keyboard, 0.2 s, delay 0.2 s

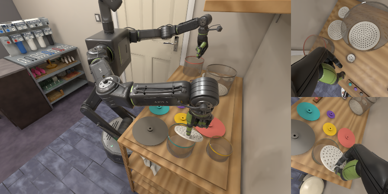R 155 419 314, -16 96 -22, 56 27 78, 0, tips 15 38 124, 17 51 125, 6 45 63, -10 43 56, -22 42 51. L 371 376 932, -39 86 -33, -66 -51 -55, 3, tips 15 -34 124, 16 -60 126, 7 -43 74, -10 -40 66, -22 -39 59. Base. Camera 635, -2 62 78, 100 3 0

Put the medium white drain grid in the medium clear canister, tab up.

-
